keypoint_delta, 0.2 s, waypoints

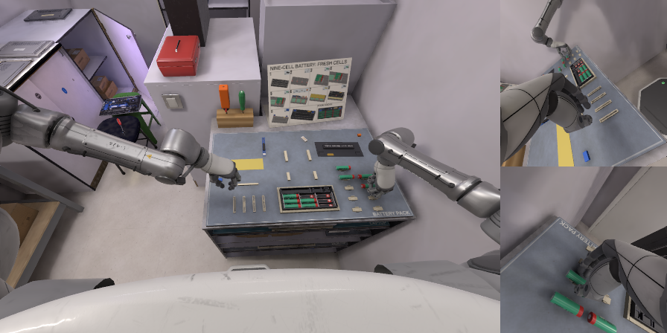R 505 709 367, -1 97 25, 5 25 -97, 23, tips 15 31 135, 25 71 136, 7 70 135, -11 44 71. L -86 604 315, 0 100 0, -100 0 -3, 12, tips 16 -36 134, 25 -65 135, 6 -65 135, -11 -44 71. Base. Camera 751, 0 84 55, 100 0 0

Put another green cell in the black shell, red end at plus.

R500503501500501495500499504t500501500i500500500m500499500r500500499 L500500500500500499500500499t500499499i500500500r500500499
